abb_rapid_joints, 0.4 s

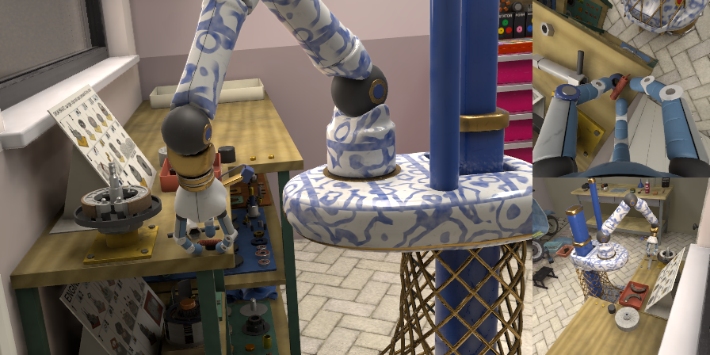R joints -32 37 13 109 -29 60 -20, 379 186 821, -4 -45 -89, 9 89 -45, 29, tips 0 -22 147, 19 11 147, -20 12 147. Torso joints 479. Camera 325 1209 1225, -5 -96 -28, -99 8 -7
MoveAbsJ [-31.9,36.8,12.9,108.8,-29.0,59.9,-20.4], vmax, fine, tool0;
g_MoveTo 28.9;
Set_thumb [0.0,-22.4,146.7];
Set_index [19.1,11.1,146.9];
Set_middle [-19.6,11.8,147.1];
Set_torso [478.7];

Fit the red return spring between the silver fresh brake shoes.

MoveAbsJ [-31.9,37.1,12.8,109.1,-29.2,59.3,-20.2], vmax, fine, tool0;
g_MoveTo 22.9;
Set_thumb [0.0,-18.4,146.7];
Set_index [15.8,9.7,146.7];
Set_middle [-16.0,8.9,146.9];
